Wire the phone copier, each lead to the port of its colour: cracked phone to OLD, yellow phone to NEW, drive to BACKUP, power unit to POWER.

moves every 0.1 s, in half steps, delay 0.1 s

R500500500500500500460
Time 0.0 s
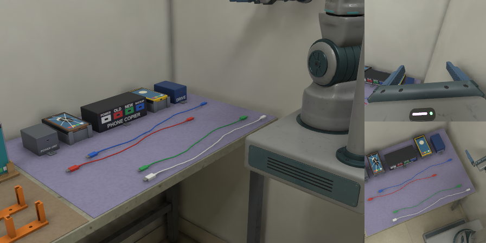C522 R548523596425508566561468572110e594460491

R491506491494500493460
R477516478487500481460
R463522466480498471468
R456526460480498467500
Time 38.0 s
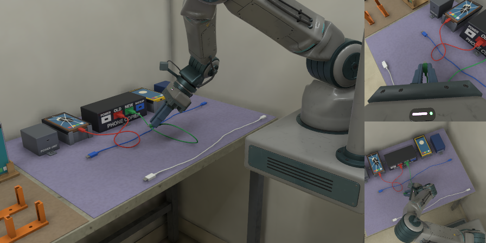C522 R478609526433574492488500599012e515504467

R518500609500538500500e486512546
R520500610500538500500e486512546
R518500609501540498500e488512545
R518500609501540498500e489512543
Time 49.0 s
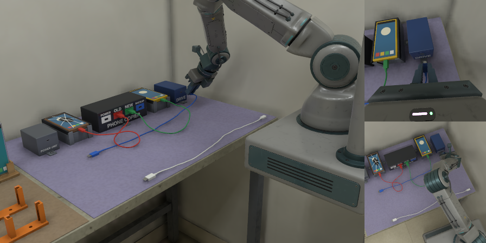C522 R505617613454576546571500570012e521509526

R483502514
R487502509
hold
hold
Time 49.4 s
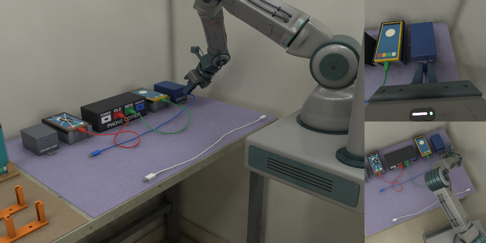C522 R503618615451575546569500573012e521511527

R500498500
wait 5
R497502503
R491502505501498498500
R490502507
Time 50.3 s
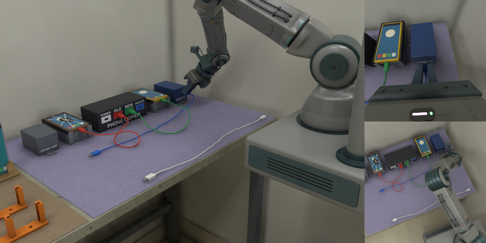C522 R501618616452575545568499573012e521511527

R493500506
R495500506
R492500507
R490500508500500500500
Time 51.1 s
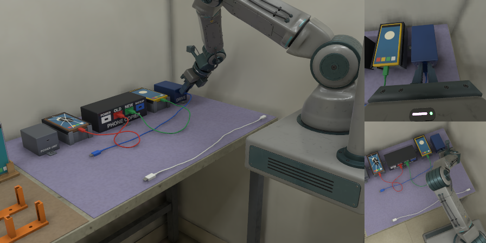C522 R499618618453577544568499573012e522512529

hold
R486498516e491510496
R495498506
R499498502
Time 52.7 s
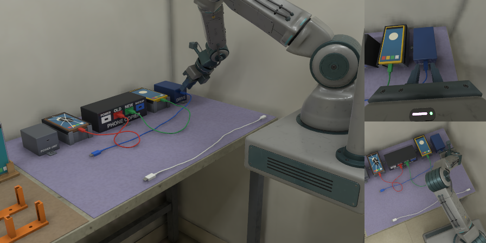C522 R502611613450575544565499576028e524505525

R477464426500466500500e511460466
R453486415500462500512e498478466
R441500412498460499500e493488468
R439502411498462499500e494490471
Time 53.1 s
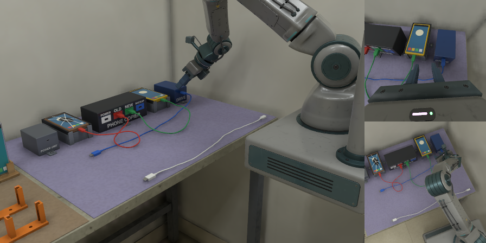C522 R492606593440575527540499592040e524499518

R441502412500462500500e494492471
R439502411499462502500e494494471
R439502411499462502500e491496472
R439500411500460500500e491498472
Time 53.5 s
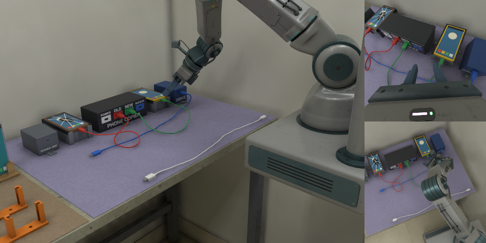C522 R481607577435575511516500599040e523497511

R439500411500460500500e491500472
R439502411500462500500e490502474
R439502411500462500500e487504475
R439502411497462501500e486506474
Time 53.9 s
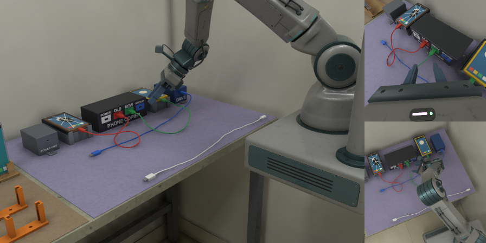C522 R468607558434575492487499599040e521497505

R439502411497462501500e486510474
R439502413500462500500e486512474
R439500411500462500500e484514473
R439502411500462500500e483516475
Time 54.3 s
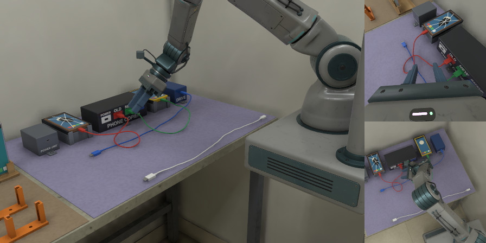C522 R453607536440575472457500590040e517500499

R439506413499462502500e479522478
R439510413499462502500e477530478
R444526420500464500500e471542482
R453540430500466500500e467552490
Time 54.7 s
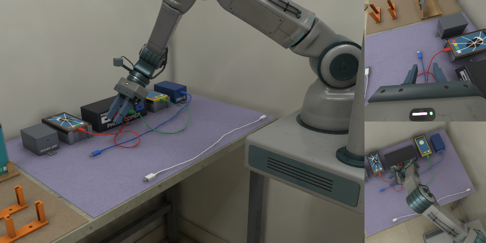C522 R441612519450575456434500575040e512506495

R464546449499472502500
R473538462499478502500
R487522481
hold
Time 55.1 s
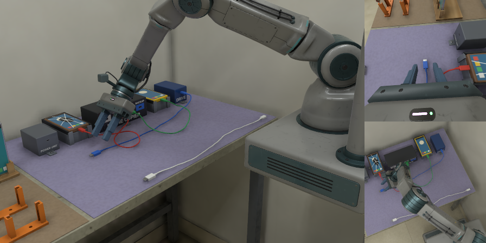C522 R436618512456574450425500566040e507515494

R500500500500500500500
hold
hold
R494512493500500500487
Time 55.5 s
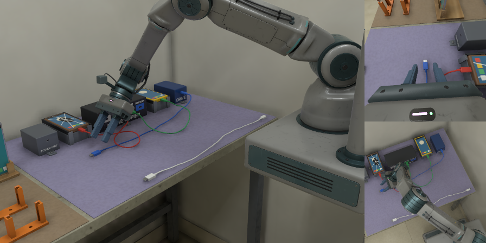C522 R436618512456574450425500566040e507515494

R489524486
R487534485
R491532491
R497528497
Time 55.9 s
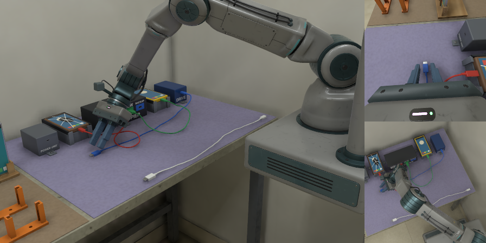C522 R434625509456575450425500566027e505520494

R499520497
R500514500
R500508500
hold
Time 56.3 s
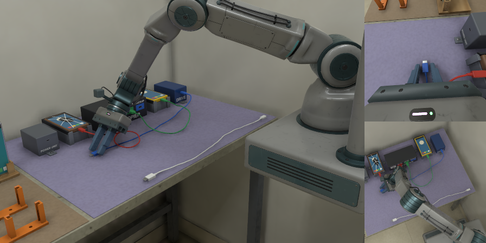C522 R434628509456574450425500566027e505522495

R500502500
R500502500500500500473
hold
hold
hold
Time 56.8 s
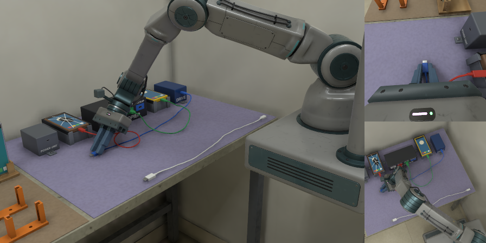C522 R434628509456574450425500566015e505522495

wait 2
R506486505e503490493
R513468510500504500500
R521446512500514500500
R529438513500524500500
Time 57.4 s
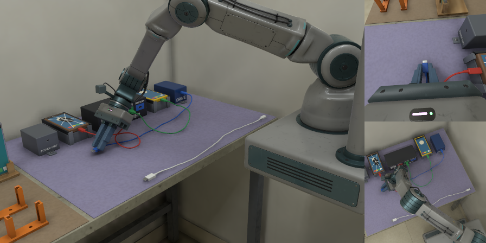C522 R436622511454574452428500569015e507516493

R547438513500532500500
R566446510500536500500e547418473
R583468507498536499500e545428472
R592490500498536499500e539444476
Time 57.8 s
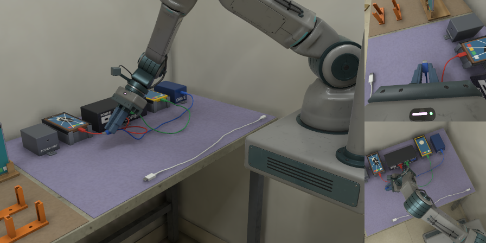C522 R452611513442574467450500587015e516499489

R593506498500538500500
R595510499501538498500
R593510507501538498500
R589510523498538499500
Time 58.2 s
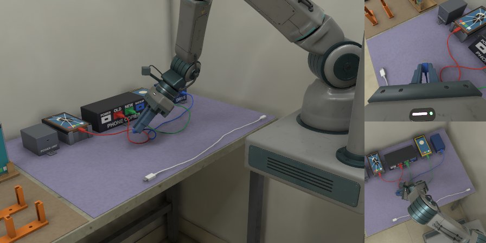C522 R469612513435574482473500596015e523491485

R571506547500538500500e504494500
R552502570500538500500e500500509
R526500582501536498500e499502517
R508496589500538500500e497504521
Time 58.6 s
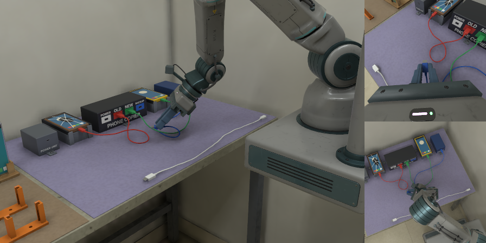C522 R481613526433574501501500600015e524490486

R491494593500538500500e496504518
R481494590500538500500e495506515
R475492590500538500500e496508514
R475490590500538500500e494508513
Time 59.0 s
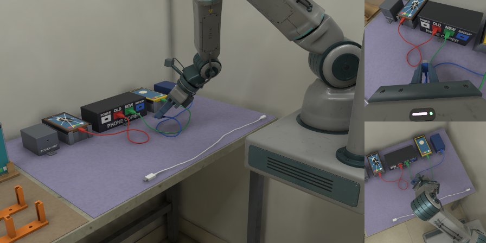C522 R477611548437574521532500595015e523492490

R475492590500538500500
R474494587500538500500
R474506582500538500500
R474516576500536500500
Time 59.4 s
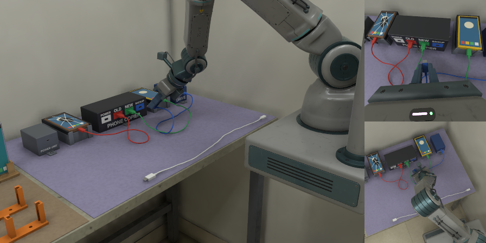C522 R472611566445575537557501582015e520495495

R475530559500530500500
R479536541502524501500
R480528528502514501500
R482514520
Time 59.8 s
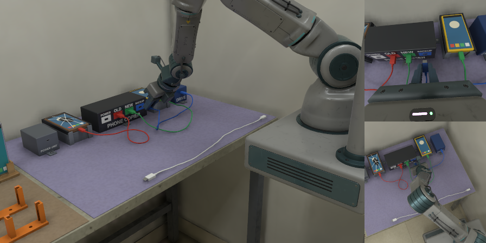C522 R467617575451574546568500573015e514504496

R492504514
R498502504500500500500
hold
hold
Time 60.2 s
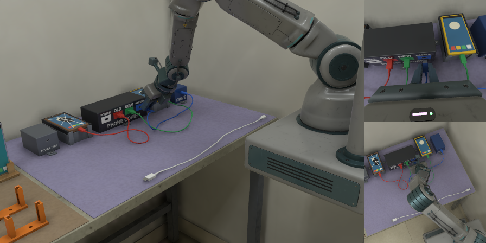C522 R466618576451574546568500573015e514505498

hold
hold
R497500503501502498500
R492500507500502496500
R490500507
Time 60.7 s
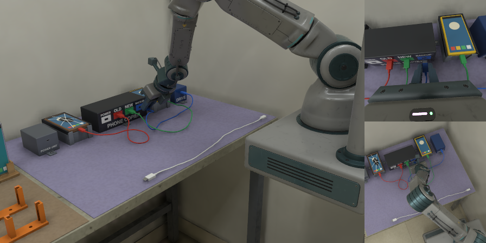C522 R465618577453575546569499572015e514505498

R493498506
R494500504
R492500507
R489500510
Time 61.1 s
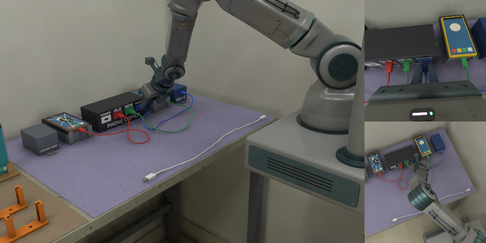C522 R464618578453575546569499572015e514505500

R484498515
R479498521
R473498525
R477496522
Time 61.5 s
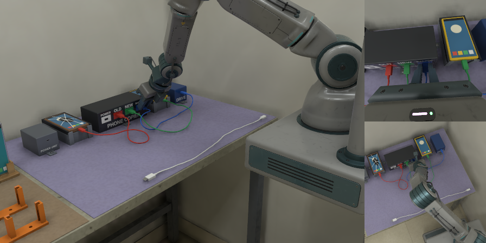C522 R463618579455577545569498573015e515505503

hold
R484498515
R492498507
R499498502
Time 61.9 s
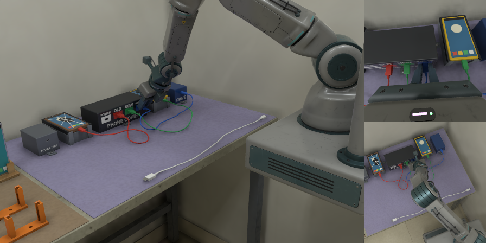C522 R463618579454577545569499573015e515505503

R503498499
R503498499
hold
hold
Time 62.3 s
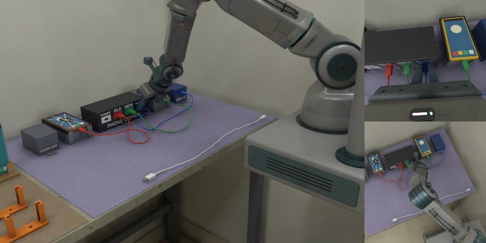C522 R463618579453575546569499573015e514506501

R503498499500500500513
hold
hold
hold
R506490496
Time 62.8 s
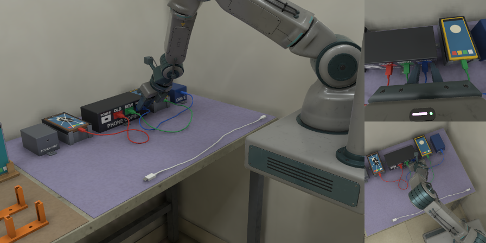C522 R463618578453575546569499573028e514505501

R514472489
R521454474502494501500
R525446459501480503500
R525454441499468502500
